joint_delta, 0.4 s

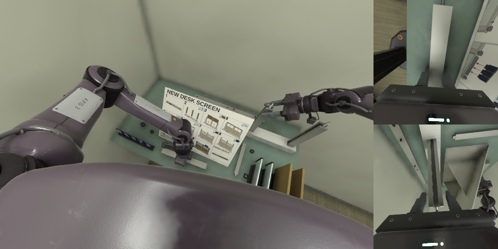R joints 95 63 -124 82 -27 41 -130, 550 -275 231, 18 70 -69, -97 25 1, 50. L joints 72 17 -127 97 -49 -22 69, 314 66 16, 0 0 -100, 99 -17 0, 30. Torso joints 937. Base. Camera 121 10 770, 47 9 -88, 19 -98 0

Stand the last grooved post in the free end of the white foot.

R559535520549428503556505 L569535509593485514428470 B500500500
